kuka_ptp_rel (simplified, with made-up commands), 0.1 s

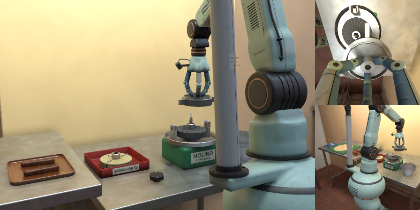R joints 6 5 112 0 55 24, 399 -41 1057, 0 -1 -100, 87 -50 0, 25, tips 0 -21 145, 19 11 146, -17 10 145. Torso joints 275. Base. Camera -623 664 1232, 87 -45 -18, -46 -89 1

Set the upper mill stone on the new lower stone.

PTP_REL {A1 -2.15, A2 -1.32, A3 2.33, A4 -0.34, A5 -1.00, A6 2.33}
GRIP(10.5)
